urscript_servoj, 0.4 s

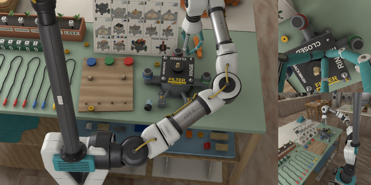R joints 130 59 -97 70 -83 110 -20, 619 -418 187, 0 0 -100, -85 -53 0, 6, tips 0 -9 200, 8 4 200, -9 5 200. Torso joints 176. Base. Camera -460 -269 1411, 57 4 -82, 4 -100 -2
servoj([2.2772, 1.0219, -1.6976, 1.2206, -1.4407, 1.9119, -0.3512])
rq_move(247)
set_thumb([0.000, -0.009, 0.200])
set_index([0.008, 0.004, 0.200])
set_middle([-0.009, 0.005, 0.200])
set_torso([0.176])
set_base([0.000, 0.000, 0.0000])

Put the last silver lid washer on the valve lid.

servoj([2.2380, 1.0483, -1.7100, 1.2125, -1.4620, 1.8546, -0.3923])
rq_move(255)
set_thumb([0.000, -0.004, 0.198])
set_index([0.002, 0.000, 0.198])
set_middle([-0.002, 0.001, 0.198])
